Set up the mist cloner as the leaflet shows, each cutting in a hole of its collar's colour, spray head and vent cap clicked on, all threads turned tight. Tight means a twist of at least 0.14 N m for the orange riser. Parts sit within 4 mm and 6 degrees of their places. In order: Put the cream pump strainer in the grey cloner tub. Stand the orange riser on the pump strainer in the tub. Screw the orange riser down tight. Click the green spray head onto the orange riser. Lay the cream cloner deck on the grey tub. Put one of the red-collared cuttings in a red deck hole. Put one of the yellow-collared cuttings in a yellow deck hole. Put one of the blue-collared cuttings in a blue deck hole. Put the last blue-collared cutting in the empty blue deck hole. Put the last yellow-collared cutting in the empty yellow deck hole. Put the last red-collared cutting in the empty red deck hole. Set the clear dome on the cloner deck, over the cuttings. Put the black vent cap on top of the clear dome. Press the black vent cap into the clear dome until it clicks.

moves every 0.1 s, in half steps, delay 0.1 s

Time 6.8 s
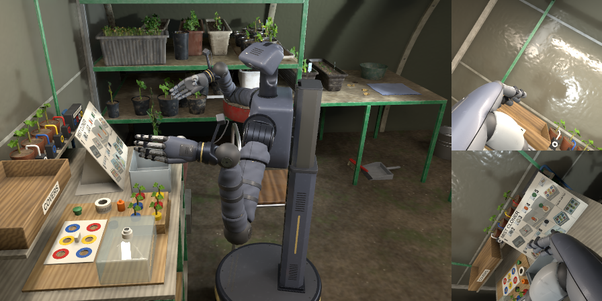C526 R455614639468509406414538533096t515488623i521606624m504606625r487607622l472604602e510651736 L449613498422513561561536571096t515512623i521394624m504394625r487393622l472396602e511695499

hold
R500496500 L500496500
R500486500e500486500 L500486500e500486500
R500474500e502472499 L500474500e501474502
R502462499e500462500 L502462499e501462502
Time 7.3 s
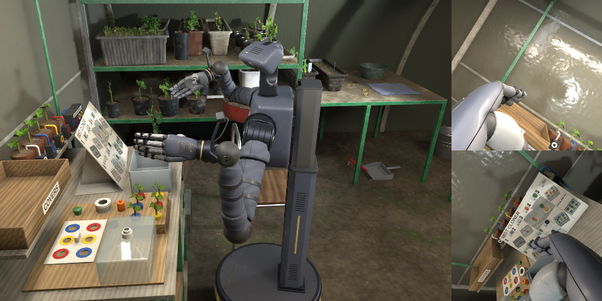C526 R455612639468509406414538533096t515488623i521606624m504606625r487607622l472604602e510650736 L448611497422513561561536571096t515512623i521394624m504394625r487393622l472396602e511694498

R502452499e496456499 L502452501e499454496
R500446500e493450498 L500446500e497448490
R500452500e496454499 L498452501e498452494
R500458500e500458500 L500458500e500458500
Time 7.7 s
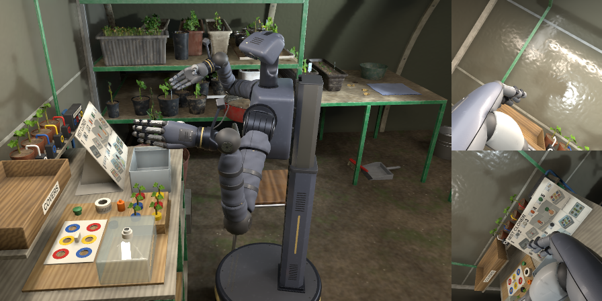C526 R455602639468509406414538533096t515488623i521606624m504606625r487607622l472604602e509640736 L449600497422513561561536571096t515512623i521394624m504394625r487393622l472396602e511684497

R500460500e502460499 L500458500e501460502
R501460502e502458501 L500458500e501460502
R500458500e502458501 L500460500e501460502
R500456500e500458500 L500458500e500458500
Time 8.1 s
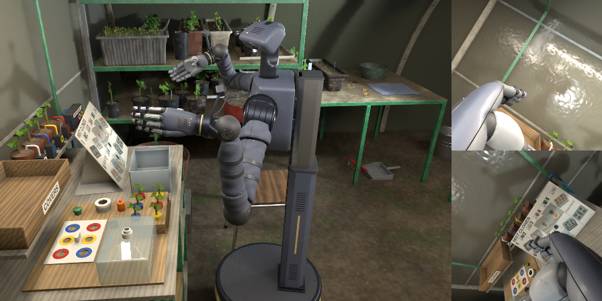C526 R455593639468509406414538533096t515488623i521606624m504606625r487607622l472604602e509631736 L448591497422513561561536571096t515512623i521394624m504394625r487393622l472396602e511675497

R500458500e500460500 L500458500e501460502
R500458500e500458500 L500458500e500458500
R500458500e500458500 L502458501e500458500
R500458500e500458500 L502458501e500458500
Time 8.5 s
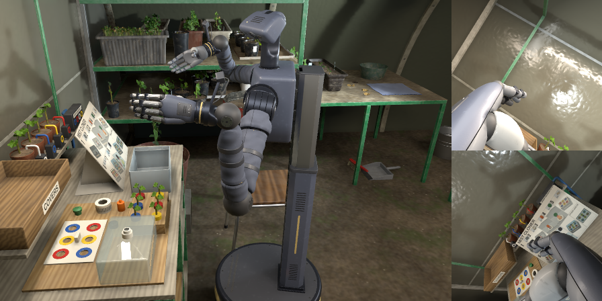C526 R455583639468509406414538533096t515488623i521606624m504606625r487607622l472604602e509622736 L448582497422513561561536571096t515512623i521394624m504394625r487393622l472396602e511666497

R500464500e504462501 L500464500e501464504
R500474500e509470504 L500474500e503472512
L500488500
hold
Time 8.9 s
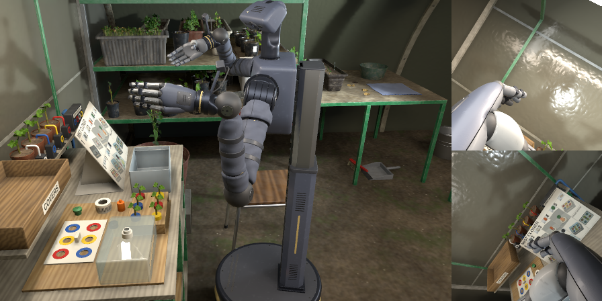C526 R455577639468509406414538533096t515488623i521606624m504606625r487607622l472604602e510614736 L449575498422513561561536571096t515512623i521394624m504394625r487393622l472396602e511658498

hold
hold
hold
hold
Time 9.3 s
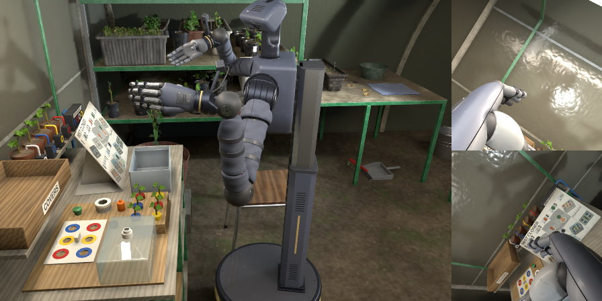C526 R455577639468509406414538533096t515488623i521606624m504606625r487607622l472604602e510613736 L449575497422513561561536571096t515512623i521394624m504394625r487393622l472396602e511658499

B500500502
B500500507
B500500514
B500500520
L501500498 B500500526
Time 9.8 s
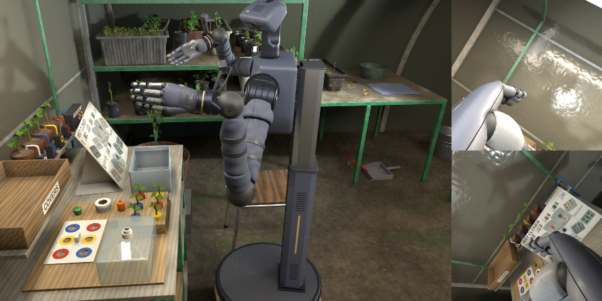C526 R454577638469509405413538532096t515488623i521606624m504606625r487607622l472604602e507613735 L451575496420513559559536572096t515512623i521394624m504394625r487393622l472396602e513657498

B500500531
B500500537
B500500542
B500500547
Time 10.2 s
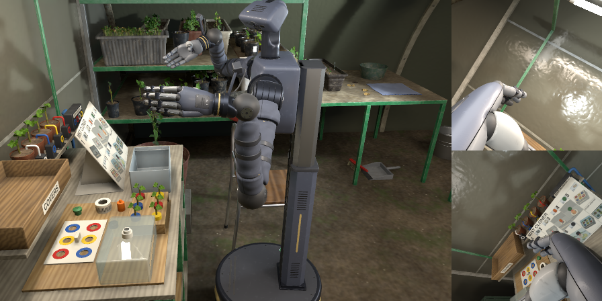C526 R452577630477509403411538525096t515488623i521606624m504606625r487607622l472604602e496613730 L459575488416513553554536576096t515512623i521394624m504394625r487393622l472396602e523657494

L501500498 B500500552
R501498498 B500500557
B500500561
L502498499 B500500565
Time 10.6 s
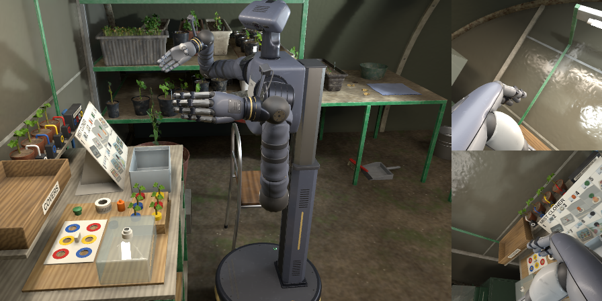C526 R450577612493509401408538509096t515488623i521606624m504606625r487607622l472604602e477613719 L481575473408513538540536584096t515512623i521394624m504394625r487393622l472396602e541657491

R500500500 B500500569
B500500573
B500500575
B500500578
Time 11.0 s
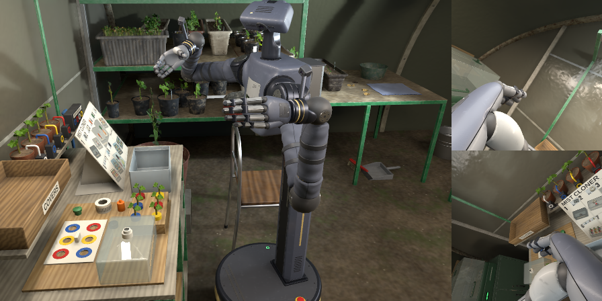C526 R450577590514509401408538490096t515488623i521606624m504606625r487607622l472604602e455613701 L510575461403513518522536591096t515512623i521394624m504394625r487393622l472396602e565657490

B500500580
B500500583
L502500501 B500500584
R502500499 B500500586
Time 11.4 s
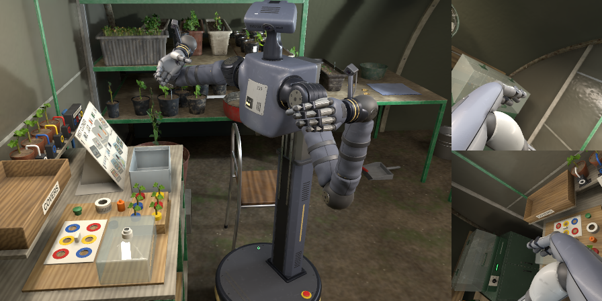C526 R457577565537509408413538469096t515488623i521606624m504606625r487607622l472604602e435613674 L546575454401513494500536593096t515512623i521394624m504394625r487393622l472396602e592657496

B500500586
L500500500 B500500586
B500500586
B500500586
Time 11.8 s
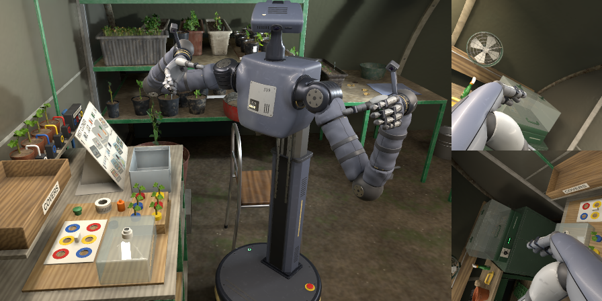C526 R471577541560509420424538447096t515488623i521606624m504606625r487607622l472604602e421613641 L585575457406513469476536590096t515512623i521394624m504394625r487393622l472396602e619657509

B500500585
B500500583
B500500581
B500500578
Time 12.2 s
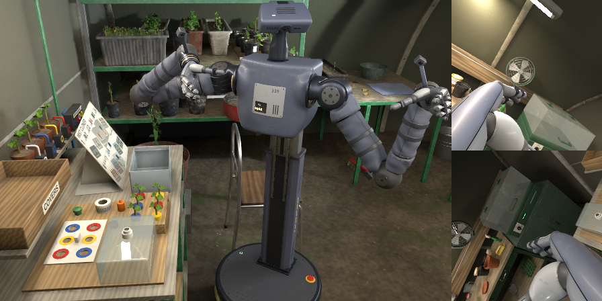C526 R490577522578509438440538430096t515488623i521606624m504606625r487607622l472604602e417613605 L622575469417513446454536581096t515512623i521394624m504394625r487393622l472396602e641657528

B500500576
B500500573
B500500570
B500500565
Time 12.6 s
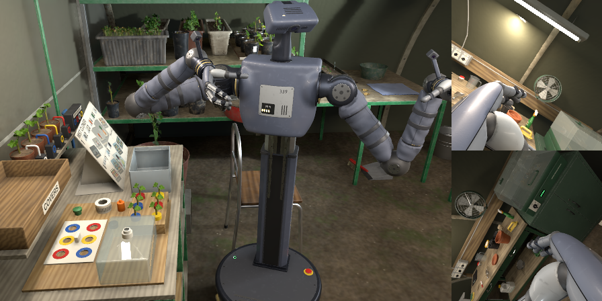C526 R508577510589509455455538419096t515488623i521606624m504606625r487607622l472604602e420613574 L648575485429513430438536570096t515512623i521394624m504394625r487393622l472396602e656657550

B500500561
R498500501 B500500557
L498498499 B500500553
B500500548
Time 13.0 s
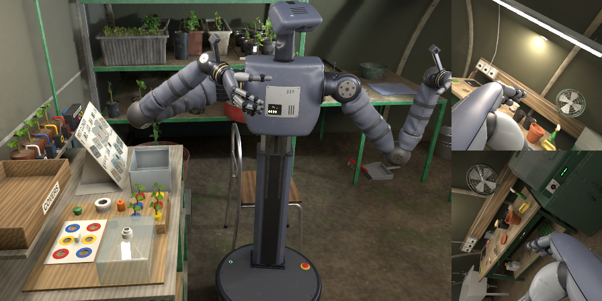C526 R530577503597509475474538411096t515488623i521606624m504606625r487607622l472604602e429613549 L671575508446513417425536555096t515512623i521394624m504394625r487393622l472396602e665657570

B500500542
R498500501 B500500537
B500500531
L498500499 B500500526
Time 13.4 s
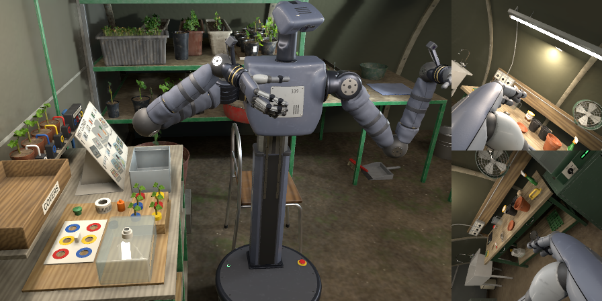C526 R543577500599509488486538409096t515488623i521606624m504606625r487607622l472604602e437613533 L683575524457513411418536544096t515512623i521394624m504394625r487393622l472396602e669657585

B500500520
B500500514
R498498501 B500500507
B502500502
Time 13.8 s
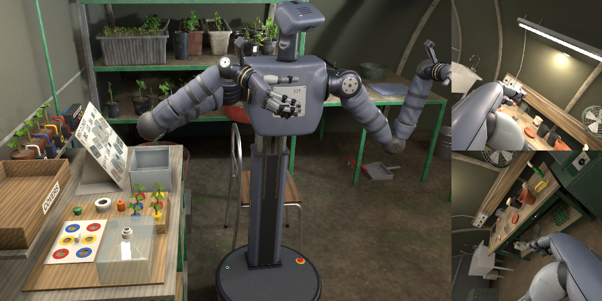C526 R550577500599509495492538408096t515488623i521606624m504606625r487607622l472604602e442613526 L688575532463513408415536539096t515512623i521394624m504394625r487393622l472396602e670657592

B509500500
B520500500
B532500500
L502504487 B543500499
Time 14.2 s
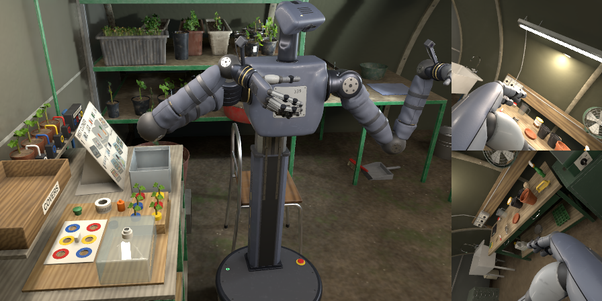C526 R550576497599509495492538408096t515488623i521606624m504606625r487607622l472604602e443613521 L688575531464513408415537538096t515512623i521394624m504394625r487393622l472396602e670657589

B551500499
R500502494 B558500500
B563500500
B565500500
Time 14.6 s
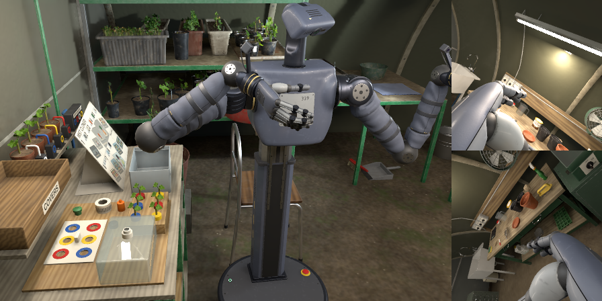C526 R553577478599509495492538408096t515488623i521606624m504606625r487607622l472604602e445613500 L691575511464513408415536539096t515512623i521394624m504394625r487393622l472396602e673657567

B565500500
B563500500
B558500500
B551500500
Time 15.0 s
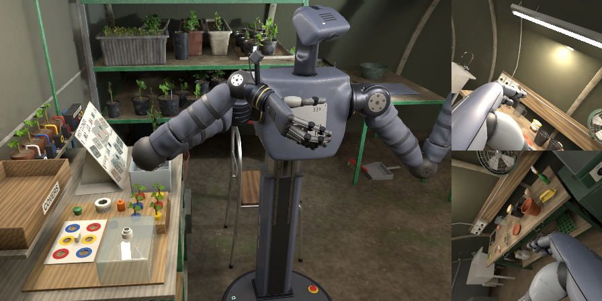C526 R557577446599509495492538408096t515488623i521606624m504606625r487607622l472604602e449613472 L696575479464514408415536539096t515512623i521394624m504394625r487393622l472396602e677657540

B542500500
B532500500
B521500500
hold
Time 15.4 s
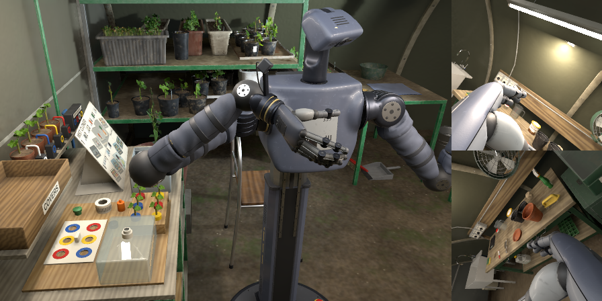C526 R560577429599509495492538408096t515488623i521606624m504606625r487607622l472604602e452613454 L698575462463514408415536539096t515512623i521394624m504394625r487393622l472396602e680657521

B501500497
B499500491
B500500482
B500500474
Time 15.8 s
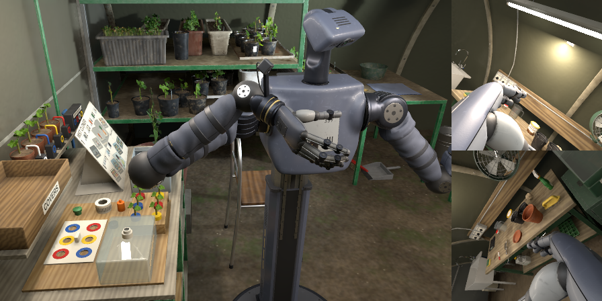C526 R559576426599509494491538408096t515488623i521606624m504606625r487607622l472604602e451613453 L698575458463513408416536540096t515512623i521394624m504394625r487393622l472396602e680657517

R498502492 L497500490 B500500468
B500500462
R497500505 B500500455
B500500448
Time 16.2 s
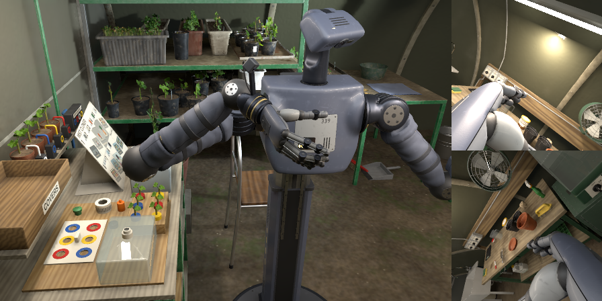C526 R549577426598509485483538409096t515488623i521606624m504606625r487607622l472604602e445613464 L690575445454513412420536547096t515512623i521394624m504394625r487393622l472396602e678657507

R498500501 L498500501 B500500443
B500500438
B500500433
L498500501 B500500428
